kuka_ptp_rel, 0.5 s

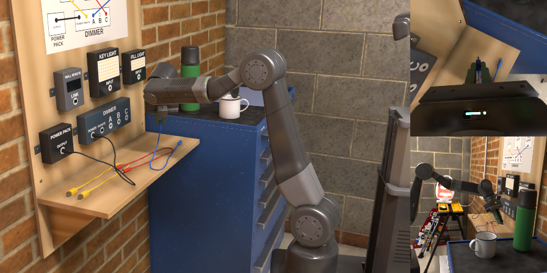R joints 20 30 68 -30 60 60, 584 -352 100, 21 -54 -82, -94 -35 -1, 10. Torso joints 278. Base. Camera 188 1148 589, 15 -93 -33, -99 -16 1

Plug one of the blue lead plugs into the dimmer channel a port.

PTP_REL {A1 -2.78, A2 -3.62, A3 0.49, A4 8.08, A5 -4.71, A6 -19.66}
GRIP(0.0)
